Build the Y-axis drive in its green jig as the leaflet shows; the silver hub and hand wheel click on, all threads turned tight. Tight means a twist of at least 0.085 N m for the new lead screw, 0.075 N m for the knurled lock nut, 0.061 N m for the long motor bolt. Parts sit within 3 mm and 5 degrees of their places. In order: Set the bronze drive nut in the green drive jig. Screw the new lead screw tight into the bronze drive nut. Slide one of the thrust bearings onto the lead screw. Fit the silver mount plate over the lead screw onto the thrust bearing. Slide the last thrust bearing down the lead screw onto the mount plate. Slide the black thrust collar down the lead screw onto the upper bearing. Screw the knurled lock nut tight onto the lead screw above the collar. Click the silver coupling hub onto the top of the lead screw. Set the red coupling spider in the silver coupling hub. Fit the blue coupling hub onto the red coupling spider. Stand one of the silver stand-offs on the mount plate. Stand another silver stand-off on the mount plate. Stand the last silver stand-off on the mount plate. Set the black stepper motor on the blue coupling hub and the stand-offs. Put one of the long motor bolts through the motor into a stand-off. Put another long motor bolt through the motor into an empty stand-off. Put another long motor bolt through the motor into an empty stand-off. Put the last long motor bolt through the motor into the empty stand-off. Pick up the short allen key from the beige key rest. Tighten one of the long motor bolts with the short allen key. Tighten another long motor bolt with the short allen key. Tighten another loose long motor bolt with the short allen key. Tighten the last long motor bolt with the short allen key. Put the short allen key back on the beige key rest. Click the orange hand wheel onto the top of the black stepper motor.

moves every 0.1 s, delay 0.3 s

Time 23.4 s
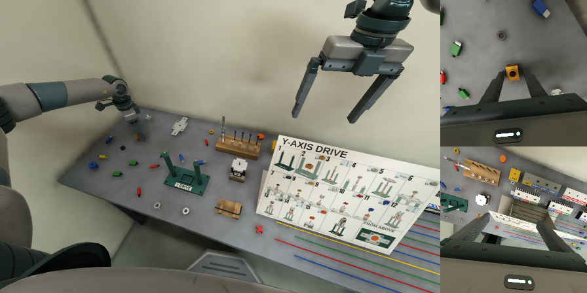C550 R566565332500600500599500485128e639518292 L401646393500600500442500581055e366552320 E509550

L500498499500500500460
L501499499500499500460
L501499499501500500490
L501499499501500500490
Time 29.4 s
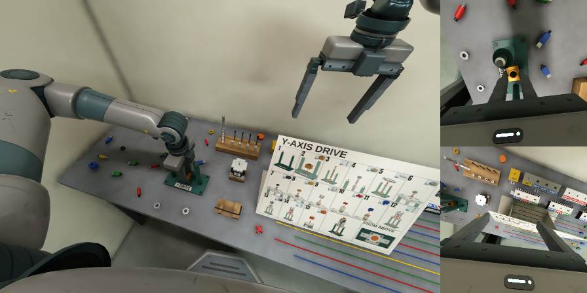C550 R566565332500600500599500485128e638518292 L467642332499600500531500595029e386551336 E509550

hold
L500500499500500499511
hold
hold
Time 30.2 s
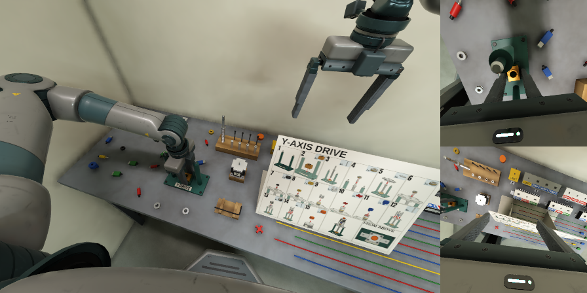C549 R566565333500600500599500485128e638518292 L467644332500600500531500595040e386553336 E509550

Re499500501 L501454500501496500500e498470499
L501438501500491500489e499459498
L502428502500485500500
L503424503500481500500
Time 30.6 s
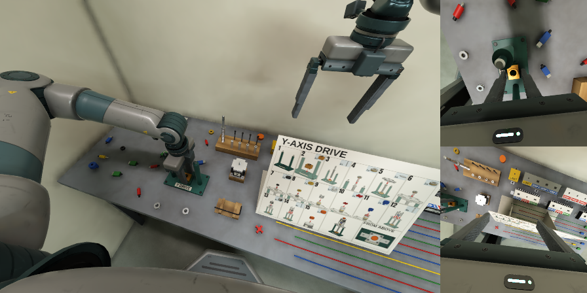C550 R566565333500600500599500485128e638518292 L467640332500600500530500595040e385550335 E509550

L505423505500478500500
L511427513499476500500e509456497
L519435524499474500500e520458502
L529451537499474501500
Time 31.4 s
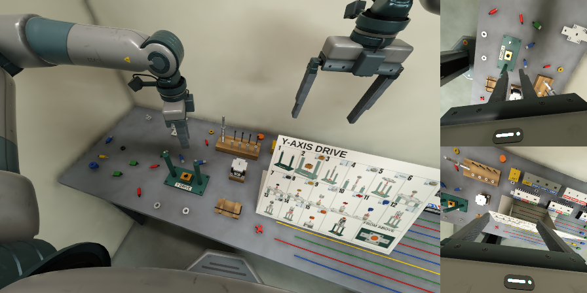C549 R566565333500600500599500485128e639517292 L474595341500600500486500599029e389521334 E509550

L546500561501478500500e559501520
L542502556501479500500
L536507548502481500500
L525514535502484500500
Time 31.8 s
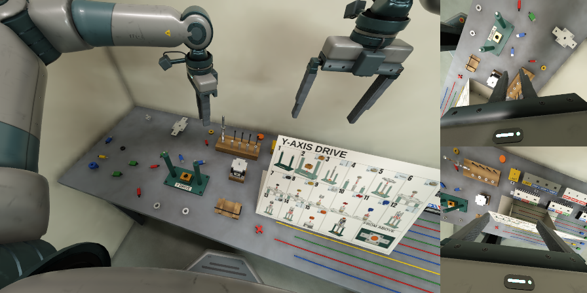C550 R566566333500600500599500485128e638517292 L487591358500600499462501592029e407520342 E509550

L514519520502488499500
L505517509502492499500
L500511502
hold
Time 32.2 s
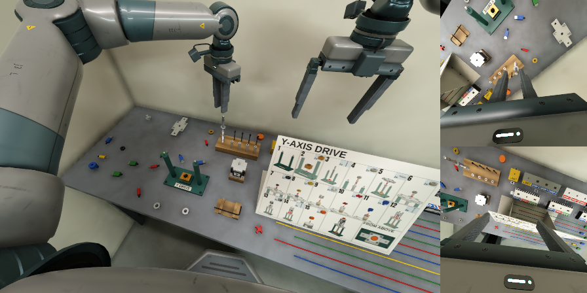C550 R566566332500600500599500485128e638517292 L502593378499600499438501579029e423521346 E509550

hold
L500500500500500500500
hold
hold
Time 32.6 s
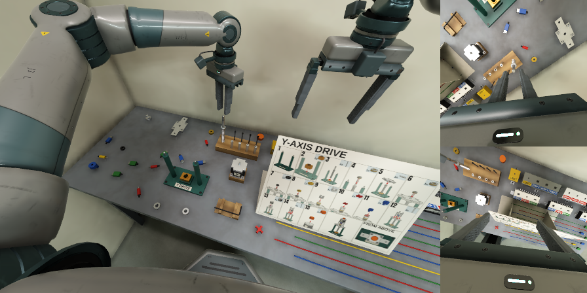C550 R566566332500600500599500485128e638517292 L504597380500600500433500574029e425523347 E509550

L499504499
L498510498
L498518498
L499522499
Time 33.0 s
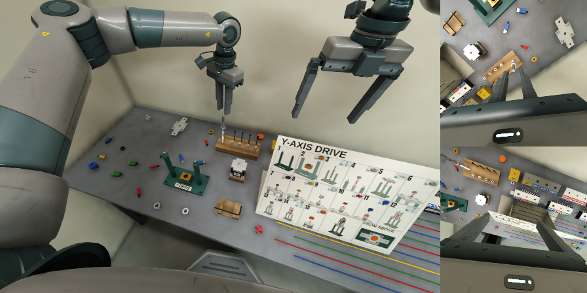C550 R566566332500600500599500485128e638517292 L504597381500600500433500574029e425523347 E509550

L499525499
L500524499
L499521499
L499517499
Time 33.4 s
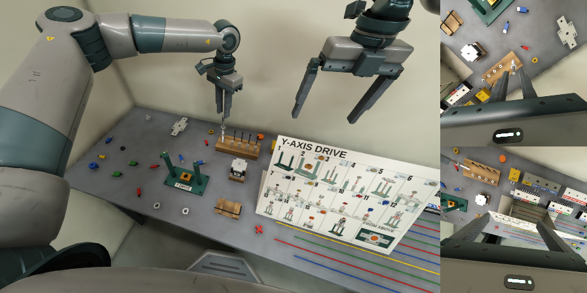C550 R566566332500600500599500485128e638517292 L504603381500600500433500574029e425526348 E509550

L499510499
hold
hold
hold
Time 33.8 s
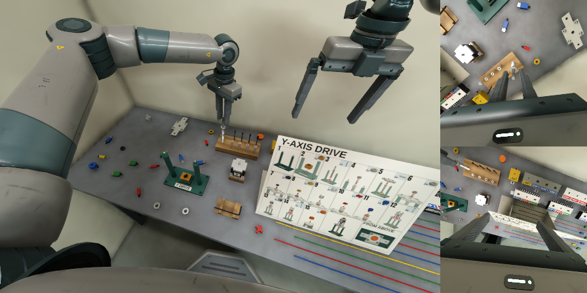C550 R566566332500600500599500485128e638517292 L504610381500600500433500574029e425531349 E509550

L500499499500500500470
hold
hold
L499499499
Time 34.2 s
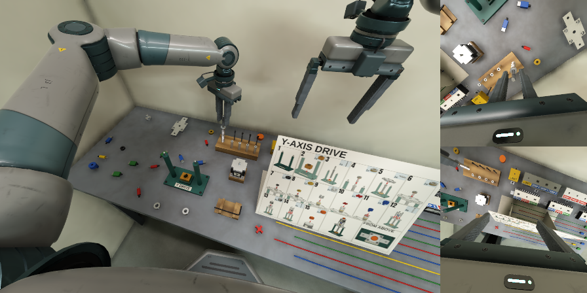C550 R566566332500600500599500485128e638517292 L504612381500600500433500574029e425532349 E509550

hold
hold
hold
hold
hold
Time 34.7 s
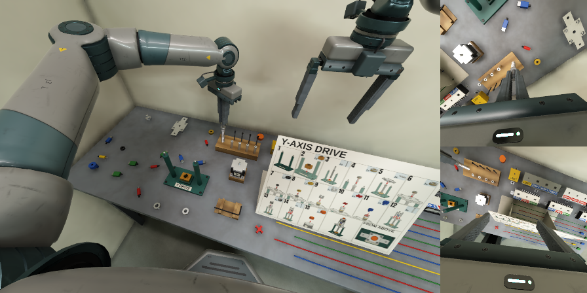C550 R566566332500600500599500485128e638517292 L504612381500600500433500574009e425532349 E509550

hold
L498491499
L498481499
L499466499
L499454498500499500500e503475496
L499452497500493500500
L498455496500484500500
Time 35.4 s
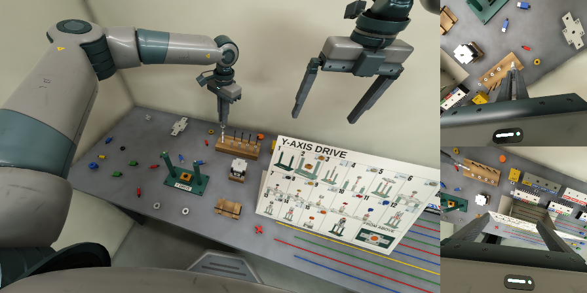C550 R566566332500600500599500485128e638517292 L503610380500600500433500574009e425531348 E509550

L493458491500472500500
L487459484501462500500
L475469469501454500500
L465482455500449500500e460475482
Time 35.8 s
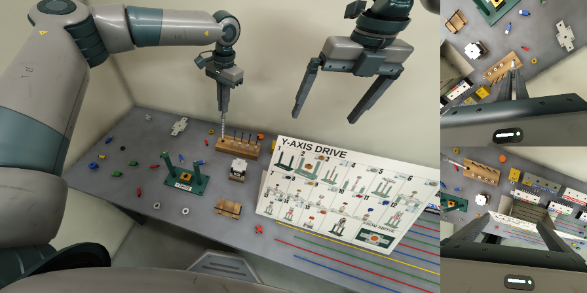C550 R566566332500600500599500485128e638517292 L503595380500600500427500569009e425522347 E509550

L456493445499445500500
L452497440499443500500
L450499437499442500500
L451499437499442500500
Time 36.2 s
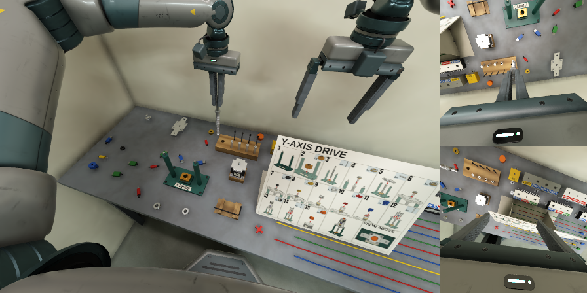C550 R566566332500600500599500485128e638517292 L496584371500600501403500525009e416512342 E509550

L453499438499443500500e453485468
L457501443499446501500e459487470
L466509454499453501500e469493477
L476518468499460500500e480501487
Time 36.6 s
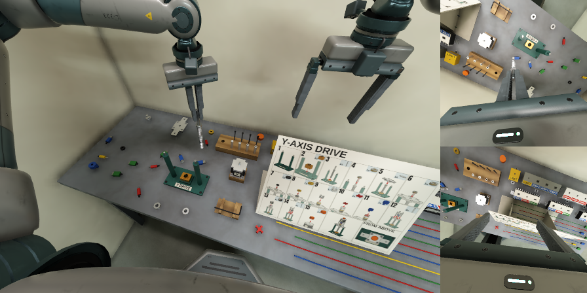C550 R566565332500600500599500485128e638517292 L480583351501600501409501458009e397506332 E509550

L486526481499471500500e490507497
L493529490499480500500e497511504
L497528495e502513507
L499524497e503512508
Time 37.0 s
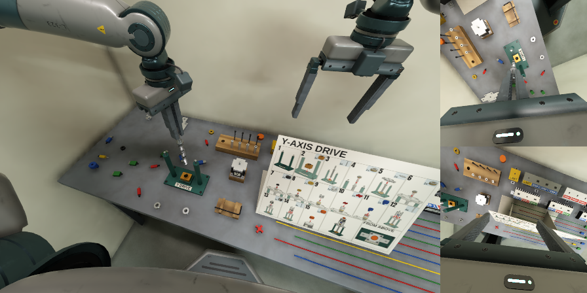C549 R566565333500600500599500485128e639518292 L468586335500600501448501415009e385503324 E509550

L500516498500499500500
hold
hold
hold
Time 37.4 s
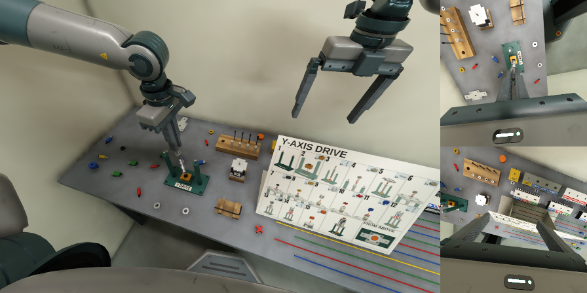C550 R566566333500600500599500485128e638517292 L466595333500600500463500407009e384506325 E509550

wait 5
L502502499
L503506498
L503508498
L502507498
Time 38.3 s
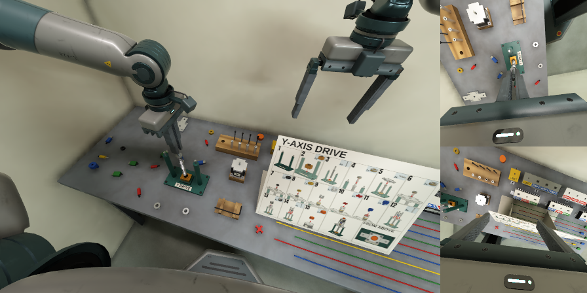C549 R566566333500600500599500485128e639518292 L466599333500600500464500407009e384507326 E509550

hold
L500501499
hold
hold
